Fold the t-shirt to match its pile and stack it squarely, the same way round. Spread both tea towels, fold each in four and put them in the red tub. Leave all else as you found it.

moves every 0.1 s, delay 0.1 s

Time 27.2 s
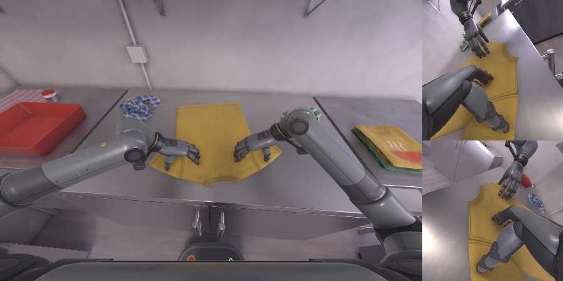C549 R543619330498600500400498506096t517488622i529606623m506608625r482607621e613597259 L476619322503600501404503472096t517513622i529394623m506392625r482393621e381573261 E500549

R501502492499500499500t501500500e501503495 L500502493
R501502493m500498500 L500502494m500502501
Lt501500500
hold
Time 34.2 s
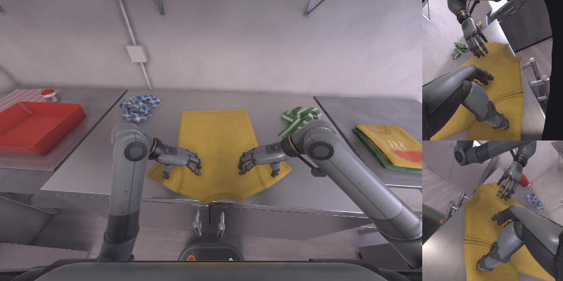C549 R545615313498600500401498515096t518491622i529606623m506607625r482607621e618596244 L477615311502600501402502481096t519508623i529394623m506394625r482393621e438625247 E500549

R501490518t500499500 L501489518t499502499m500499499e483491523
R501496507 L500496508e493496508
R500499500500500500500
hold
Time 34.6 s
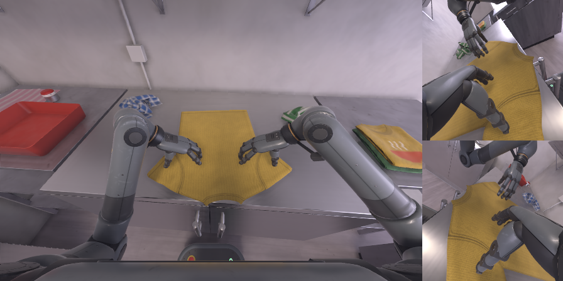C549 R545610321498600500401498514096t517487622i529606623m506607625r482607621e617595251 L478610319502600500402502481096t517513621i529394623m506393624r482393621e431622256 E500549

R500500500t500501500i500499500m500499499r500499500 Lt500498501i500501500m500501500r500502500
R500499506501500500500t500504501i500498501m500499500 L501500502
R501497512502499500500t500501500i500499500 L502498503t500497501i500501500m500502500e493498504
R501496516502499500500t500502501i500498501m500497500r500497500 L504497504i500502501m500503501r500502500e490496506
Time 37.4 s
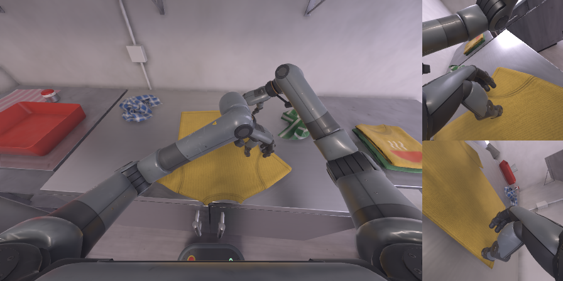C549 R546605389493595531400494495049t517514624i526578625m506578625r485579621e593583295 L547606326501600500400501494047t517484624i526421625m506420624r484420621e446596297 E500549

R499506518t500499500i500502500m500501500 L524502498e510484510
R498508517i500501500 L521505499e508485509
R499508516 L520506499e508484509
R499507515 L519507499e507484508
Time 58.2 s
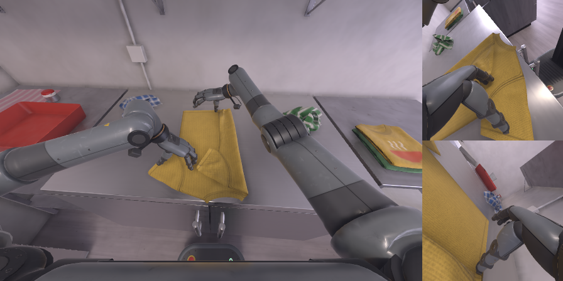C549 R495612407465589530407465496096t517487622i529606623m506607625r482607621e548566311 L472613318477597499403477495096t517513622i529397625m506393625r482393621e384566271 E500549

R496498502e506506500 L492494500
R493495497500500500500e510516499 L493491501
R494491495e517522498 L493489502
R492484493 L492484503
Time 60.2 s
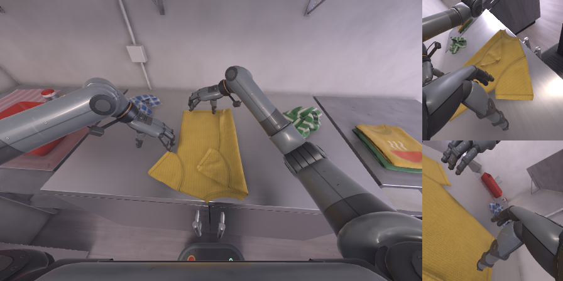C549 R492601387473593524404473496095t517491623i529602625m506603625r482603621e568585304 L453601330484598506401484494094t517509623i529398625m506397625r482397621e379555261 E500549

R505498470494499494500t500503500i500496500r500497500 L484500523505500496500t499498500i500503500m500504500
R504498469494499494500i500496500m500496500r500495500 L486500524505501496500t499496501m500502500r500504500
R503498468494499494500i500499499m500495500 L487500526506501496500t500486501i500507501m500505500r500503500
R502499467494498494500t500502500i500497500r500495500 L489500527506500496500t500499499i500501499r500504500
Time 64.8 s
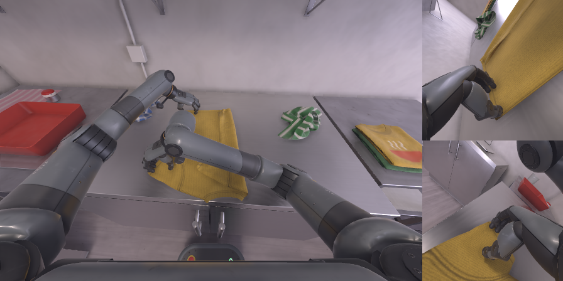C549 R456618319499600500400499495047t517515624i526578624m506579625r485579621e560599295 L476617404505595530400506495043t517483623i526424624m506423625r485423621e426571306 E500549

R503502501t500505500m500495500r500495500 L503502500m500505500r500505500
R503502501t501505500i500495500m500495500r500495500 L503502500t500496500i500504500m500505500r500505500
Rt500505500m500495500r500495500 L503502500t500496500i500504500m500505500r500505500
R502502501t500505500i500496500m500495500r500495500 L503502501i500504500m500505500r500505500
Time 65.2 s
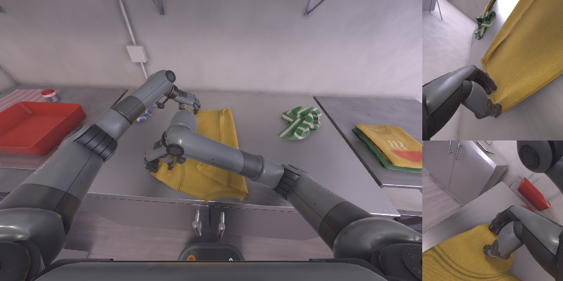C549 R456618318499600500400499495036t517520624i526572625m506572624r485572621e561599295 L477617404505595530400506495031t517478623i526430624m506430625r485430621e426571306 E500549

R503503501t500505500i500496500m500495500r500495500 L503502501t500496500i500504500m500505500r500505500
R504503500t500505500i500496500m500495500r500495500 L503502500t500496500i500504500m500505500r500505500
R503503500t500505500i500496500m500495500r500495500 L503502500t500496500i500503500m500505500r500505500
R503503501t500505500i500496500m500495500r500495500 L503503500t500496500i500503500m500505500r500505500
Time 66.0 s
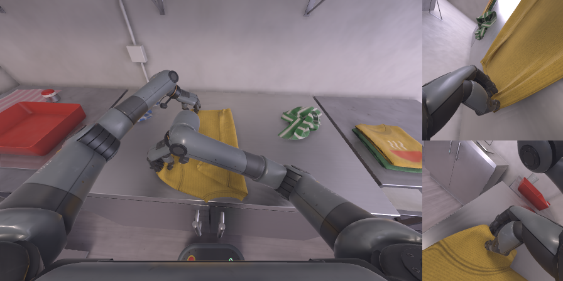C549 R458618319499600500400499495014t516531624i525562625m506559624r486560621e562600295 L480617404505595530400507495011t517469624i525440624m506443625r486442621e428571307 E500549

R503503501t501506500i500495500m500495500r500495500 Lt500495500i500504500m500505500r500505500
R502503501t501506500i500495500m500495500r500495500 L500503500t500494500i500505500m500506500r500505500
Rt501506500i500495500m500495500r500495500 Lt500494500m500506500r500505500
R501503500t500507499i500495500m500495500r500495500 L499503501t501493499i500505500m500505499r500505500
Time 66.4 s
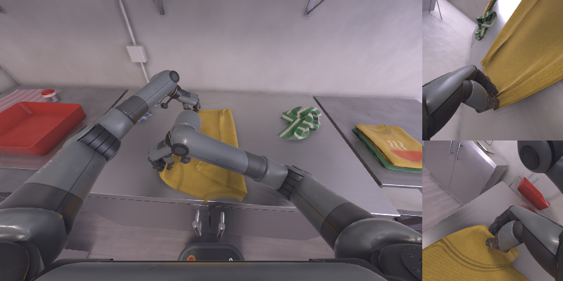C549 R459618319498600500400498495002t517536624i524557625m506554625r487554621e563600295 L481617404505595530400507495002t516465624i524445625m506448625r487448621e428571307 E500549

Rt500507499i499494500m500495500r500495500 Lt501492499i499506500
Rt501503499i499494499m500495499 Lt501496499i499506499
Rt501505499m500498499 Lt501489497m500505498
Rt502519494i499491496m500494497 Lt503475491i499512495m500509496
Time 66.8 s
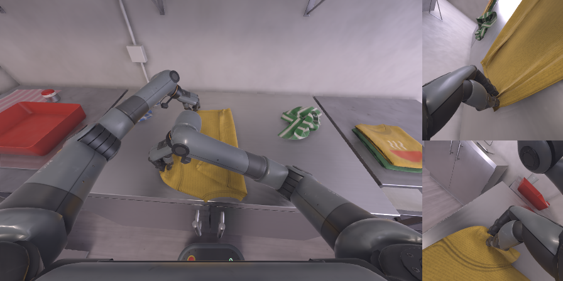C549 R460617319498600500400498495000t516536625i524552625m506551626r487548621e563600295 L481617404505595530400507495000t516465625i524448625m506449626r487452621e428571307 E500549

Rt504531487i499484493m500491495 Lt505464484i498519491m500513494
Rt506540480i498479489m500488493 Lt506460480i498521489m500514492
hold
R500503501i498480490
hold
hold
Li498521490
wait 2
Re509487509
Re516474518
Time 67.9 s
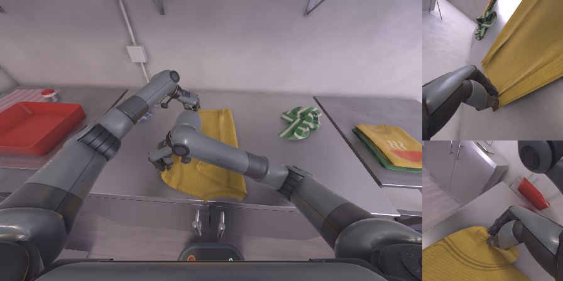C549 R460617319498600500400498495000t515539624i524552625m506552625r487548621e563600295 L481617404505595530400507495000t515463624i524448625m506448627r487452621e428571307 E500549

Re517468520
Re515467518
R501503502e513466516
Re508477510
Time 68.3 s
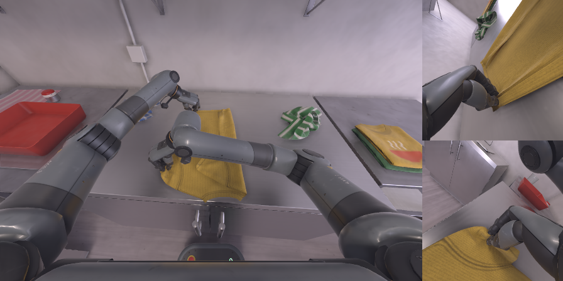C549 R459618318498600500400498495000t515539624i524552625m506552625r487548621e570587303 L481617404505595530400507495000t515463624i524448625m506448627r487452621e428571307 E500549

hold
hold
hold
hold
R502500501500500501500 L499502501
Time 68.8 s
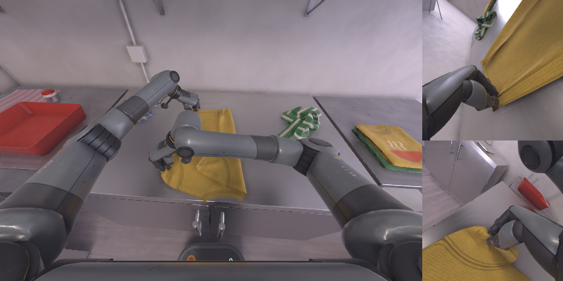C549 R460618319498600500400498495000t515539624i524552625m506552625r487548621e572581305 L481617404505595530400507495000t515463624i524448625m506448627r487452621e428571307 E500549

R505496501500500503500 L499500501
R506493501499500504500 L499499501
R507491501499500504500 L500497500
R509489501500500504500 L500496500
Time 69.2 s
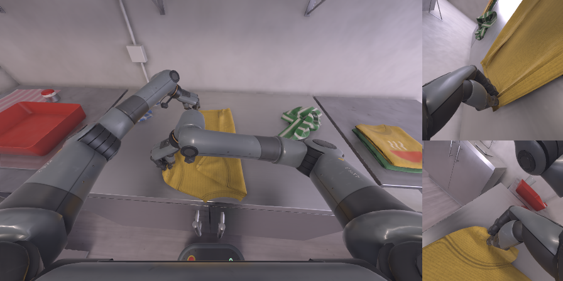C549 R461616318495600499400495495000t515539624i524552625m506552625r487548621e575582304 L481617404505595530400506495000t515463624i524448625m506448627r487452621e429571307 E500549

R510488500500500505500 L501496500
R512487500499500505500 L501496500500500501500
R514486501499500504500 L502496500500500503500
R516486501500500504500 L502496500500500503500
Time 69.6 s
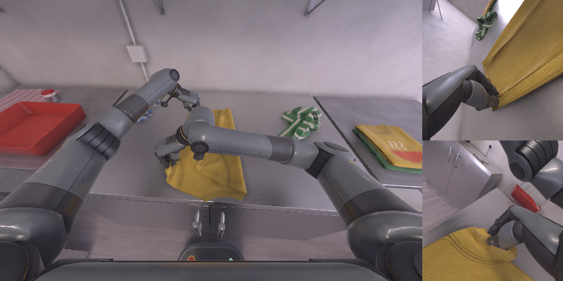C549 R465611319488599499401488495000t515539624i524552625m506552625r487548621e581582302 L481615404504595530400506495000t515463624i524448625m506448627r487452621e429570307 E500549

R518485500500500505500 L503496500500500503500
R519484500500500505500 L503497500500500504500
R521485501500500505500 L504497500500500505500
R522487501499500505500 L504497500500500505500
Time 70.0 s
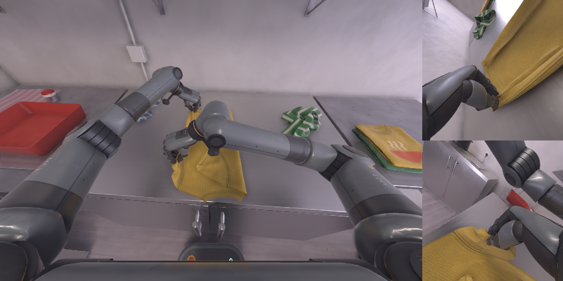C549 R472605319482598499402482495000t515539624i524552625m506552625r487548621e590581298 L482614404500595530400501495000t515463624i524448625m506448627r487452621e430569308 E500549

R523488501499500506500 L504497500500500504500
R523490501499500506500 L504498500499500504500
R523492501500500505500 L503498500499500505500
R523496501500500505500 L504499500500500506500
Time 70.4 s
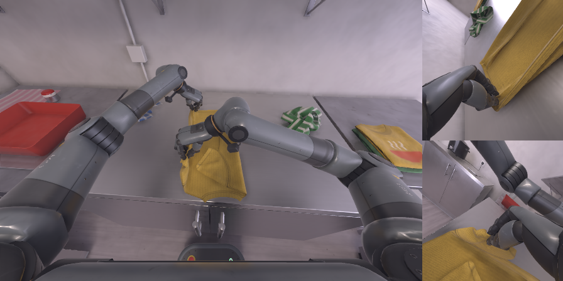C549 R482599319472596498404472495000t515539624i524552625m506552626r487548621e600581292 L483613404493595529400494495000t515463624i524448625m506448627r487452621e432567309 E500549

R522500501499500506500 L504500500500500507500
R520503501499500506500e518501481 L504500500500500507500
R519505501500500505500 L504500500500500507500
R518506501500500505500 L503500500499500507500
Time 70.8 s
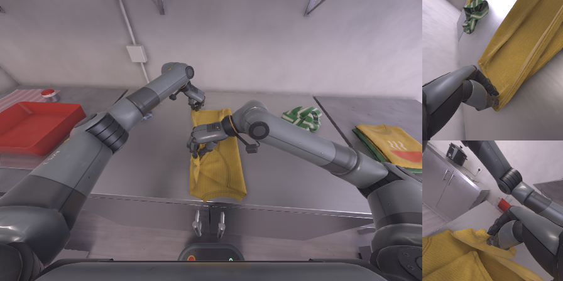C549 R491598320465594498407465496000t515539624i524552625m506552626r487548621e608581284 L485612404484594529401485495000t515463624i524448625m506449627r487452621e436565310 E500549

R517507500499500505500 L503500500500500507500
R515509500499500505500 L504500500500500507500
R513511501499500505500 L503500500500500506500
R511512501500500505500 L503500500500500506500
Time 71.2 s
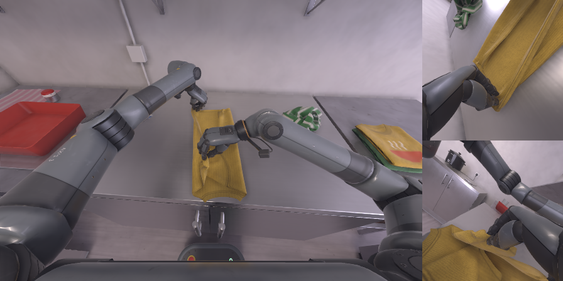C549 R499601320457590498410457496000t515539624i524552625m506552626r487548621e613583275 L486613404473592529404473495000t515463624i524448625m506449627r487452621e440563311 E500549

R510513500500500505500 L502501500500500506500
R508512500500500504500 L503501500500500505500
R507511500500500503500t507537481 L503501500499500505500
R505510500500500502500 L502501500499500505500
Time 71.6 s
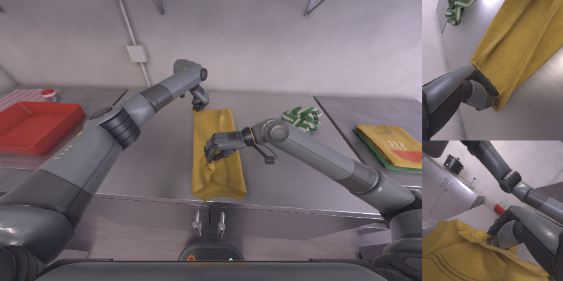C549 R503606321450587497413450496000t515539624i524552625m506552626r487548621e615587269 L487613404466589528406465495000t515463624i524448625m506449626r487452621e444561312 E500549

R504510500499500502500 L502501500500500505500
R503509500499500502500 L502501500500500504500
R503507499500500502500 L502501500500500503500
R502504499 L501501500
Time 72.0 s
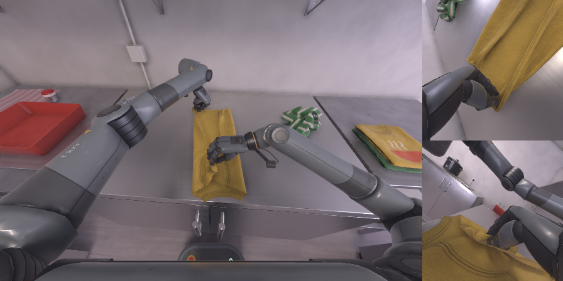C549 R505610321447585497415447496000t515539624i524552625m506552626r487548621e615589266 L487613404460587528409459496000t515463624i524448625m506449626r487452621e449560312 E500549

hold
hold
R499500500
hold
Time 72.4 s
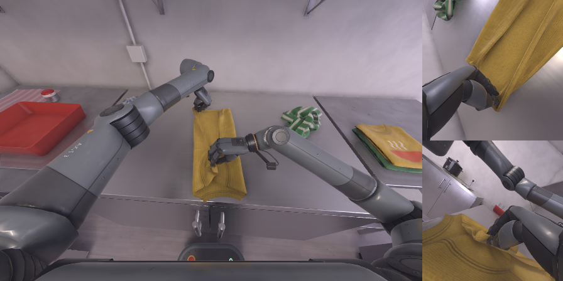C549 R505611321446584497416446496000t515539624i524552625m506552626r487548621e615590265 L488614404458586528410457496000t515463624i524448625m506449626r487452621e450560312 E500549

hold
hold
R500499500500500498500t506534483i499482491m500488494r500501500 L500499500500500499500t506465483i499518491m500513493r500499500
R500499500500500497500t504522491i499490495m500493496r500502500 L499499500500500498500t504477491i499511495m500507495r500497500
R499498500500500496500t502502498i500504499m500504498r499511501 L499499500500500497500t502496498i500495500m500495499r499490500
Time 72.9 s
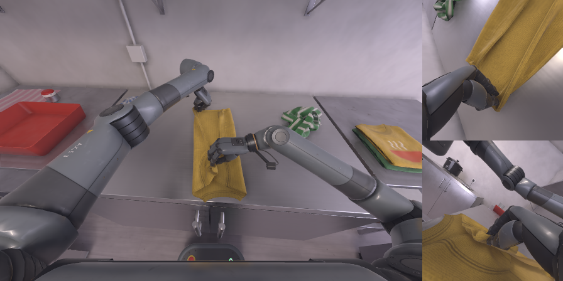C549 R505611321447585497415447496000t515539624i524552625m506552626r487548621e615590265 L488614404459587528409458496000t515463624i524448625m506449627r487452621e450560312 E500549

R499498500500500496500t501501499i500502500m500501499r500505500 L499499500500500497500t501497499i500499500m500498498r500495500
R500498500500500496500t502494499i501507500m500506499r499508500 L499499500500500498500t501504499i501494499m500494498r499492500
R500498500501500496500t501495500i500504500m500503500r500502499 L499499500500500498500t501502500i500498499m500498498r500498500
R500498500501500496500t501490500i501509500m500509500r499508500 L500498500500500497500t501508499i501492498m500493499r499493500
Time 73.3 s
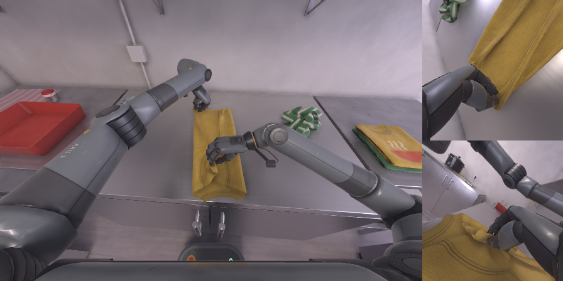C549 R505611321452588497412452496001t516538623i524556625m506556625r487556621e616587267 L488613404462588528408461496001t516462624i524444625m506444625r487445621e448560312 E500549

R499498499500500496500t500497500i500503500m500503500r500503500 L500498499500500497500t500503500i500497500m500497500r500497500
R499497499500500496500t500494500i501506500m500507500r499508500 L499498499500500498500t500507500i501493501m500493501r499492500
R499497500500500496500t500498500i500502500m500502500r500503500 L498498500500500497500t500504501i500496501m500496501r500495500
R499498500500500495500t500492500i501507500m500507500r499508500 L499498500500500495500t500509500i501492500m500491500r499491500
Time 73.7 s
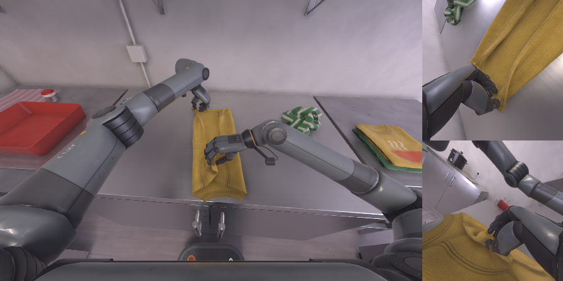C549 R505610321458591498409458496015t517531623i525562625m506563624r486562621e616585270 L488612404465590528406465496013t517468623i525438624m506438624r486439621e446561312 E500549

R499497500500500494500t500497500i500502500m500502500r500502500 L499498499501500494500t500502500i500498500m500498500r500498500
R499496500501500493500t500493500i501507500m500507500r499507500 L498498498501500493500t500506500i501494500m500494500r499494500
R498496500501500492500t500498500i500502500m500502500r500502500 L497497498500500492500t500502500i500498500m500498500r500498500
R498496500500500492500t500493500i501507500m500507500r499507500e497489513 L497496497500500492500t500508500i501493500m500493500r499493500e484502498
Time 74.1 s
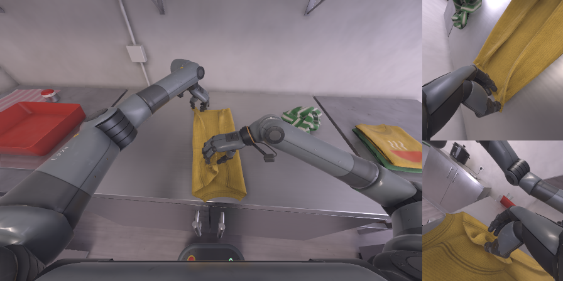C549 R505609321466594498406466496026t517526623i525568625m506568625r486568621e615582273 L487611404473592529404473495025t517474624i525432625m506432625r486432621e441563311 E500549

R498496501500500492500t500498500i500502500m500502500r500502500e497489513 L498496497500500492500t500502500i500499500m500499500r500499500e483502496
R498496501500500492500t500493500i501507500m500507500r499507500 L497496496500500492500t500506500i501494500m500494500r499494500
R498496500500500493500t500498500i500502500m500502500r500502500 L496496496501500492500t500502500i500498500m500498500r500498500
R499496501501500493500t500493500i501507500m500507500r499507500 L497497496501500492500t500507500i501493500m500493500r499493500
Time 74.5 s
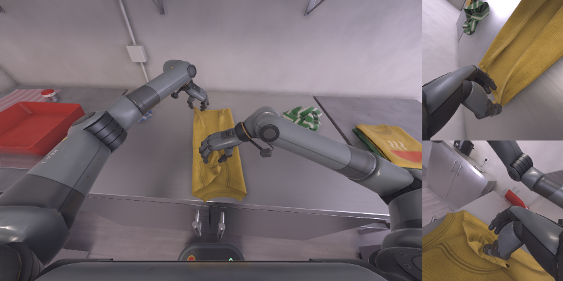C549 R505607321478598498403478496037t517520623i526573625m506574625r485574621e614578279 L486610402485595529401485495035t517479624i526427625m506427625r485427621e434564310 E500549

R498497500501500492500t500498500i500502500m500501500r500502500 L497497495500500493500t500502500i500499500m500499500r500499500
R498497500500500492500t500493500i501507500m500506500r499507500 L497497495500500493500t500507500i501494500m500494500r499494500
R498497500500500493500t500498500i500502500m500501500r500501500 L497498496500500492500t500502500i500498500m500499500r500498500
R498498501501500493500t500493500i501506500m500507500r499506500 L497499496500500492500t500507500i501493500m500493500r499493500
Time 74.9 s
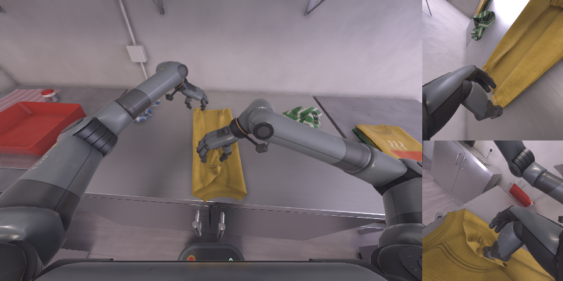C549 R504606321489599499401489496047t517515623i526579625m506579625r485579621e611575284 L486608400495595530400497495045t517484624i526423625m506422625r485422621e427567308 E500549

R498499501501500492500t500498500i500501500m500502500r500501500 L497499496501500492500t500502500i500498500m500498500r500499500
R498500500500500492500t500493500i501506500m500507500r499507500 L497500495501500492500t500506500i501494500m500493500r499494500
R498499500500500494500t500498500i500501500m500501500r500502500 L497500495500500493500t500502500i500499500m500498500r500498500
R499499500500500494500t500493500i501507500m500506500r499507500 L497500496500500493500t500507500i501493500m500493500r499493500
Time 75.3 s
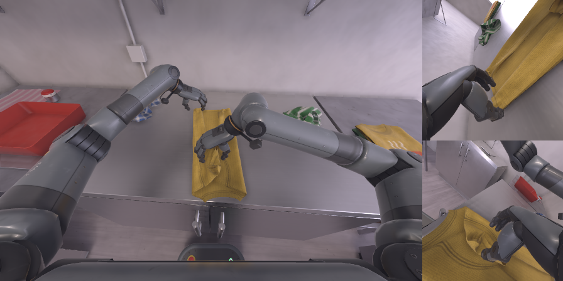C549 R504606322501600500400501496057t517510623i527583625m506584625r484584621e607573289 L485608399507595530401509495056t517489624i527417625m506417625r484417621e422571305 E500549

R499500500500500494500t500498500i500502500m500501500r500501500 L497501496500500492500t500502500i500498500m500499500r500498500
R499500500500499494500t500493500i501507500m500507500r499506500 L497501496500500492500t500507500i501493500m500494500r499494500
R499500501501499493500t500498500i500502500m500502500r500502500 L497501496501500493500t500503500i500498500m500498500r500498500
R498501500501500493500t500493500i501506500m500507500r499507500 L497502495500500492500t500508500i501493500m500492500r499493500
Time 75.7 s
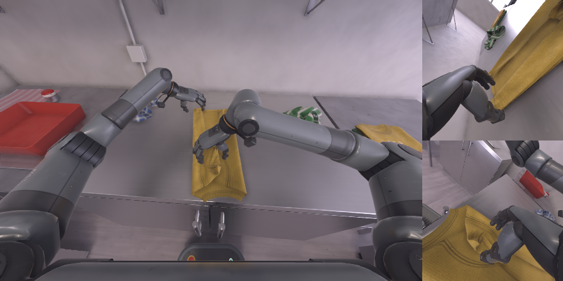C549 R504606322510600500401510495068t517505623i527589625m506588625r484589621e604571292 L484608397518594531402520495066t516494624i527412625m506412625r484412621e418574302 E500549

R498501500500500494500t500498500i500502500m500502500r500502500 L497502495500500492500t500503500i500498500m500497500r500497500
R499500500500500494500t500493500i501507500m500507500r499507500 L497502495500500493500t500507500i501493500m500493500r499493500
R499501500500500494500t500490499i501510500m500511500r499509500 L497502496500500493500t501510499i501491500m500490500r499489500
Rt501488499i501511499m500513500r499513500 L498501497501500495500t501512498i501490499m500487500
